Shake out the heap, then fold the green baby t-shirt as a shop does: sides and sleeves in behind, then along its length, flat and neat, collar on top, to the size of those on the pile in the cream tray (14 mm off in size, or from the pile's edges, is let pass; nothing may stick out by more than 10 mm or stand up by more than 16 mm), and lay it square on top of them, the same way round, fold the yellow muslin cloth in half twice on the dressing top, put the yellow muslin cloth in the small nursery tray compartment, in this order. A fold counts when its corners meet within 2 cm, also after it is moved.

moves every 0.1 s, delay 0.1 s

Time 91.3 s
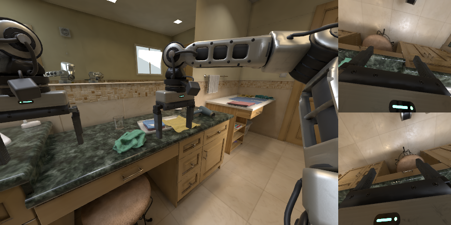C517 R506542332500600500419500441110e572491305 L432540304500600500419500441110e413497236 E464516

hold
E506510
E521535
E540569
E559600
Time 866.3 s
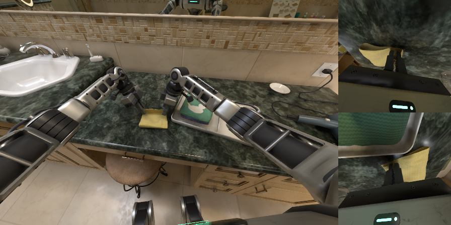C548 R493612348467594489491485402003e557569299 L470612349545588481520511597010e428561290 E494548

R500498502500500500509 L500500502500500500505
R500499503 L501500503
R500499503500500500506 L501500503500500500506
R500499503 L500500503
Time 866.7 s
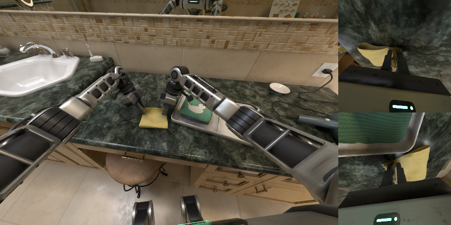C548 R493611349467594489491485402018e557568299 L470612350545588481520511597021e429560290 E494548

R500499503501500500508 L500500503501500500507
R500500504 L500500503
R501501505502500499507 L501500503501500500507
R500501505 L501500504501500500500
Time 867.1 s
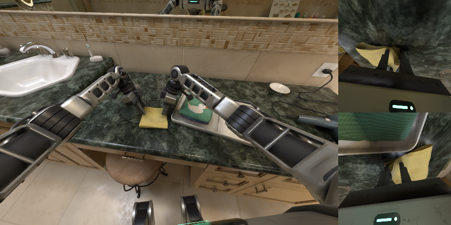C548 R493611350468594490491487401033e556567300 L470612352545588482520510597035e430559291 E494548

R501501504502500500507 L501500504501500500505
R501500504502500500500 L500501503501500500500
R501500504502500500504 L500501503501500500503
R500500503 L500500502501500500500
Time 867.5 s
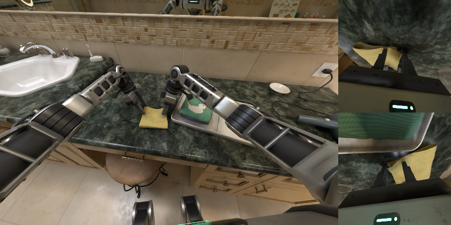C548 R494611352468594493491489401044e556567300 L470612353545588483520508598043e431558292 E494548

R500501502501500499500 L501500502501500500500
R500500502
R500500501
hold
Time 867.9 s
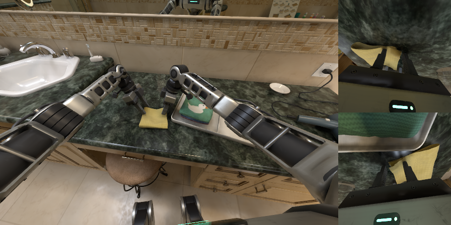C548 R494612353469595494491490401044e556566300 L471612354545588484520507598043e431558292 E494548

hold
R500497500
R500493500
R500489500
R500489500
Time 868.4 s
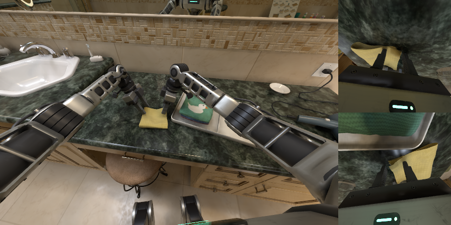C548 R494609353469595494491490401044e556566300 L471612354545588484520507598043e431558292 E494548

R500491500
R500494499500500500503
R499497496502501500500
R498500492503502499504
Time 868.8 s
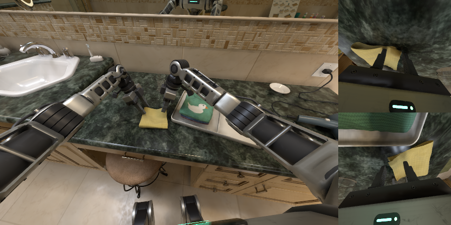C548 R494606352469595495490492401047e557566301 L471612354545588484520507598043e431558292 E494548

R498502488504502497500
R497502486505502496503
R497503487504502497500
R498503490503501498500
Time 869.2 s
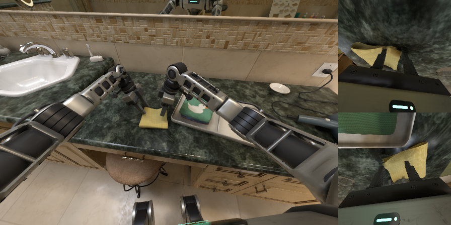C548 R492607347473596502487498401054e560569298 L471612354545588484520507598043e431558292 E494548

R499504494502501498500
R500504498
R500505501
R500506501
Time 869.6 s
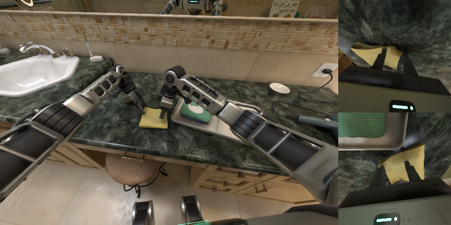C548 R492609345475597504486500401054e560571297 L471612354545588484520507598043e431558292 E494548

R500507500
R500507500
R500507500
R500506500
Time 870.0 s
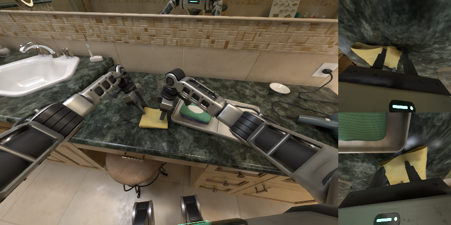C548 R492612345475597504486500401054e560571297 L471612354545588484520507598043e431558292 E494548

R500505500
R500504500
hold
hold
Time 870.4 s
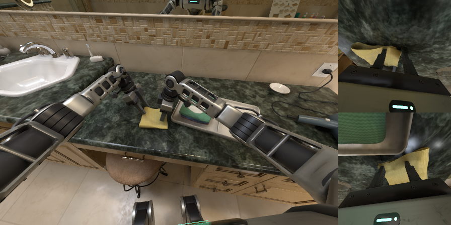C548 R492613345475597504486500401054e560572296 L471612354545588484520507598043e431558292 E494548

L500500499
L500500498
L499500497
L499500497
L499500496
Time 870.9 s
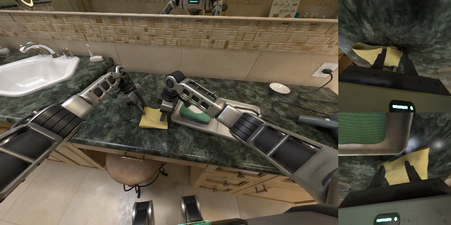C548 R492613345475597504486500401054e560572296 L470612352545588484520507598043e430559291 E494548

L500500496
L500500496
L500500496
L499500496
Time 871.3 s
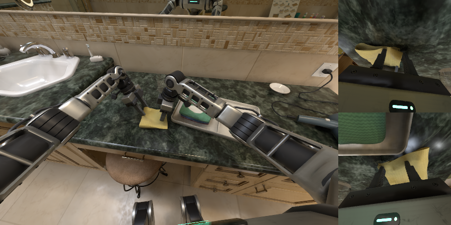C548 R492613345475597504486500401054e560572296 L470612351545588484520507598043e428561290 E494548

L499500496
L500500497
L500500498
hold
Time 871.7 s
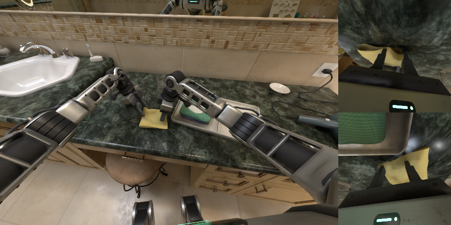C548 R492613345475597504486500401054e560572296 L470612349545588484520507598043e426562289 E494548

hold
hold
R500497500 L500495501
R500494500 L500490503
R500491500 L501486504
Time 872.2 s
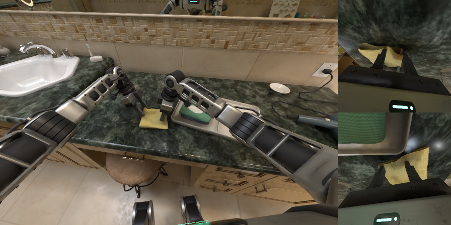C548 R492612345475597504486500401054e560572297 L470610350545588484520507598043e426561289 E494548

R499490500 L501486504
R499490500 L501488503
R500492500 L500491502500500500496
R500495500 L500495498501500502500
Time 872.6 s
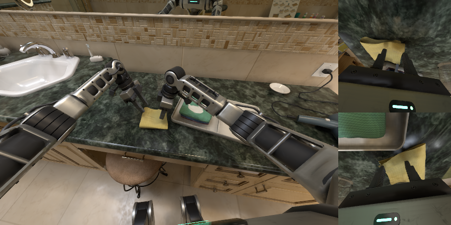C548 R492608345475597504486500401054e560570297 L470605351545588484520507598043e426559290 E494548

R501497500 L500499493502499504485
R501497499 L500502486503499506500
R501498498 L500502480503498509487
R501498498 L500502476504498511500
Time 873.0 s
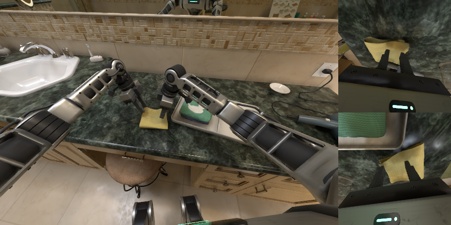C548 R493607345475597504486500401054e560570297 L470605346537592489518505598015e421562287 E494548

R501499498 L500501475504498511492
R502499498 L500501475504498510500
R502499498 L500502477504498510495
R501499498 L500501483503499508500
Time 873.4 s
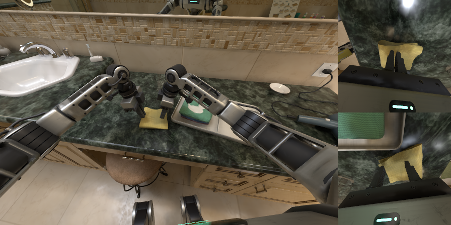C548 R493606344475597504486500401054e561570297 L470605335522598496514501599000e415565282 E494548

L500501488502500505500
L499502493
L500504497
L501505499
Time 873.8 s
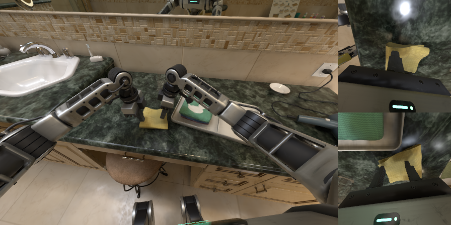C548 R493606344475597504486500401054e561571297 L470606332517598498514499599000e413566280 E494548

L500507499
L500508499
L500508499
L500506499
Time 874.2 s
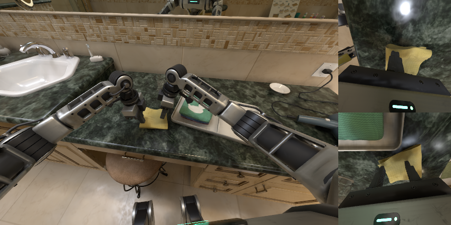C548 R493606344475597504486500401054e561571297 L470609331517598498514500599000e413568280 E494548

L500504499
L499503499
L500502498
L500501497
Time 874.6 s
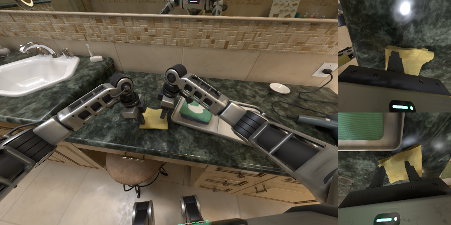C548 R493606344475597504486500401054e561571297 L470611331517598498514500599000e413568279 E494548

L500501497
L499501497
L499501497
L499501497
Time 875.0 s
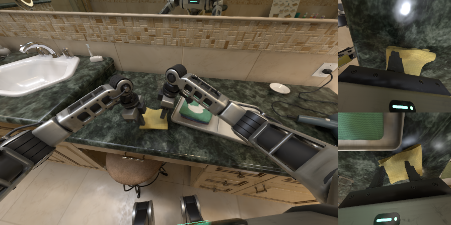C548 R493606344475597504486500401054e561571297 L470611330517598498514500599000e412569278 E494548

L500500497
L500500498
L500500498
hold
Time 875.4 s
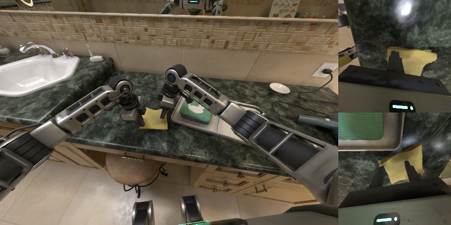C548 R493606344475597504486500401054e561571297 L470611329517598498514500599000e412569278 E494548

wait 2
L500501500
L500501499
L500501498
L499501498
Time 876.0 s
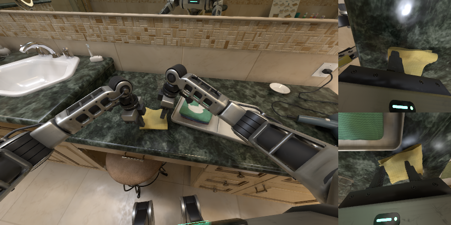C548 R493606344475597504486500401054e561571297 L470611328517598498514500599000e411569277 E494548

L499502498
L500502498
L500501498
L500501498
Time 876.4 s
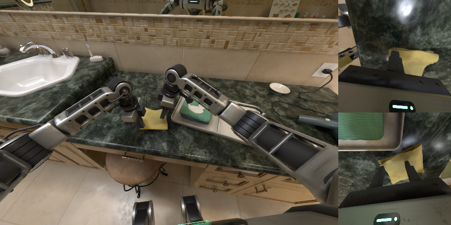C548 R493606344475597504486500401054e561571297 L470612327517598498514500599000e411570277 E494548

L500502499
L500502499
L500502499
L500502499
